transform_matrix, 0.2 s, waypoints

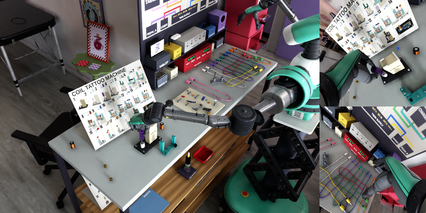R 470 -262 1198, 0 0 -100, 99 17 0, 96, tips 15 -12 123, 21 106 124, 4 106 125, -13 107 122, -28 104 102. L 471 683 1010, 3 1 -100, -100 1 -3, 10, tips 16 -29 124, 16 -63 125, 7 -45 63, -10 -43 56, -22 -42 51. Base. Camera -204 1332 1950, 50 -58 -65, -76 -65 0
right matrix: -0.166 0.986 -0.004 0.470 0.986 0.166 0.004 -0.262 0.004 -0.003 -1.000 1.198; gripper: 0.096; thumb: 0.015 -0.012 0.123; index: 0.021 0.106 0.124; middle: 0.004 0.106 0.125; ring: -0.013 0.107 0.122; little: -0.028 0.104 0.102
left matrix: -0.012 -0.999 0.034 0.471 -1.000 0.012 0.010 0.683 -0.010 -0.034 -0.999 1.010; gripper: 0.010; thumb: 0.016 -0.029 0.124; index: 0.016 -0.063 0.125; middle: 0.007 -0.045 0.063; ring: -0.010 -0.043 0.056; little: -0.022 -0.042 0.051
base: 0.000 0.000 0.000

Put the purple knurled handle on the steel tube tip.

left matrix: -0.012 -0.999 0.034 0.469 -1.000 0.012 0.009 0.684 -0.010 -0.034 -0.999 1.005; gripper: 0.000; thumb: 0.018 -0.044 0.120; index: 0.018 -0.049 0.121; middle: 0.007 -0.045 0.062; ring: -0.010 -0.044 0.055; little: -0.021 -0.042 0.051
